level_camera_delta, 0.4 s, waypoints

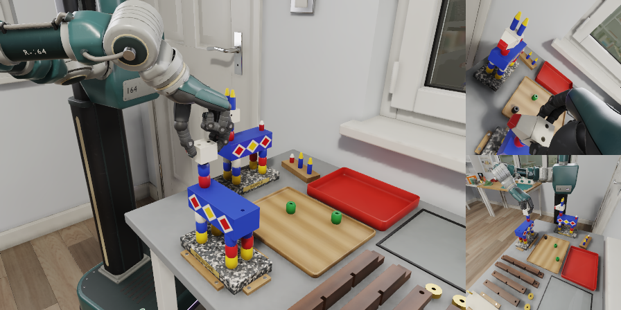R -55 241 569, 1 100 0, 79 -1 62, 30, tips 15 26 124, 24 70 125, 6 71 125, -10 43 56, -22 41 51. Camera 457, 0 41 91, 100 1 0

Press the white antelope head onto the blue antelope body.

R499514500500500500485t504535486i498481494m499482494r500500500l500500500
